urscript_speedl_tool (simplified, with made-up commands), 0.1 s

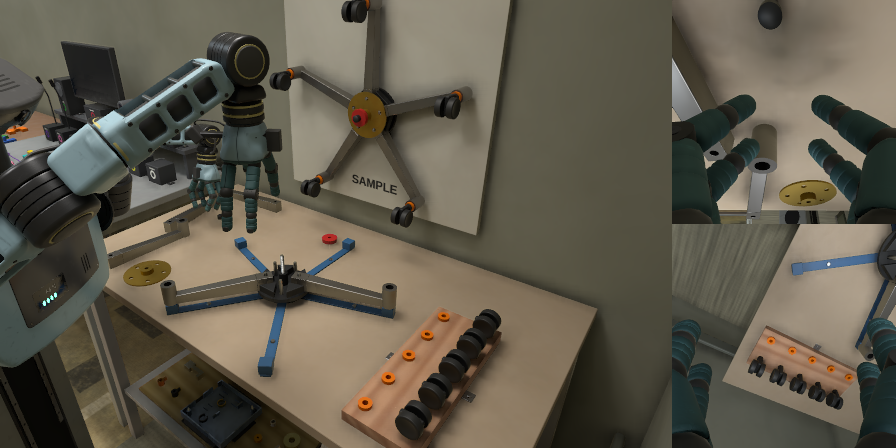R -136 317 675, 0 100 0, 15 0 99, 112, tips 19 -66 131, 19 66 131, -19 66 131, -19 -66 131. L -423 637 1356, -10 97 -22, 85 -4 -53, 38, tips 19 27 131, 19 -27 131, -19 -27 131, -19 27 131. Base. Camera 715, -1 46 89, 100 1 0

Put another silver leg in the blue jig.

right: speedl(in_tool([0.000, 0.000, 0.000, 0.00, 0.00, 0.00]), a=5)
right: rq_move(0)
right: set_thumb([0.000, 0.000, 0.000])
right: set_index([0.000, 0.000, 0.000])
right: set_middle([0.000, 0.000, 0.000])
right: set_ring([0.000, 0.000, 0.000])
left: speedl(in_tool([0.053, -0.201, -0.005, 0.00, -0.04, -0.30]), a=5)
left: rq_move(169)
left: set_thumb([0.000, 0.000, 0.000])
left: set_index([0.000, 0.000, 0.000])
left: set_middle([0.000, 0.000, 0.000])
left: set_ring([0.000, 0.000, 0.000])
set_base([0.000, 0.000, 0.00])
